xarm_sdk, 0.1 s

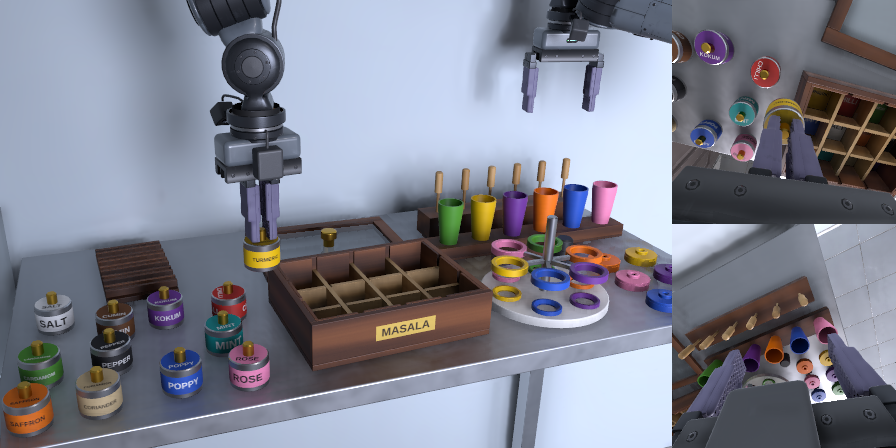R 377 -5 217, 0 0 -100, 0 -100 0, 94. L 56 493 136, 0 0 -100, 35 -94 0, 12. Base. Camera -786 469 479, 92 -8 -37, -8 -100 0
right.set_servo_cartesian([377.0, -5.0, 217.1, 180.0, 0.0, 0.0])
right.set_gripper_position(850)
left.set_servo_cartesian([55.5, 492.9, 136.1, 180.0, 0.0, 20.2])
left.set_gripper_position(105)
base.move(0.0, 0.0, 0.0)

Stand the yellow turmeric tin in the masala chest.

right.set_servo_cartesian([377.0, -5.0, 217.0, 180.0, 0.0, 0.0])
left.set_servo_cartesian([78.4, 453.9, 134.1, 179.8, 0.1, 20.4])
left.set_gripper_position(1)
base.move(-0.2, -0.1, 0.0)
